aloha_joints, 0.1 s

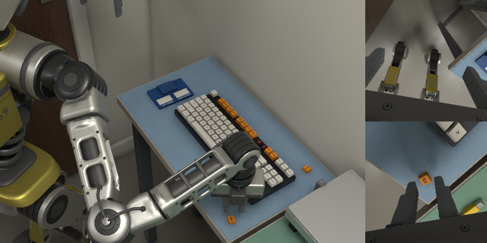R joints -61 39 81 111 -108 106 -58, 91 -584 51, 1 -1 -100, 46 -89 1, 24. L joints 102 13 -82 92 103 -101 80, 403 -3 206, 0 0 -100, 0 -100 0, 110. Torso joints 389. Base. Camera -493 -780 1025, 58 33 -75, 50 -87 0
[1.785, 0.233, -1.427, 1.598, 1.789, -1.755, 1.402, 1.00, -1.065, 0.677, 1.410, 1.946, -1.886, 1.847, -1.016, 0.22, 0.389, 0.000, 0.000, 0.000]

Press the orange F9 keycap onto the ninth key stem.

[1.784, 0.233, -1.428, 1.599, 1.787, -1.753, 1.402, 1.00, -1.036, 0.658, 1.386, 1.933, -1.922, 1.853, -1.282, 0.22, 0.389, 0.000, 0.000, 0.000]
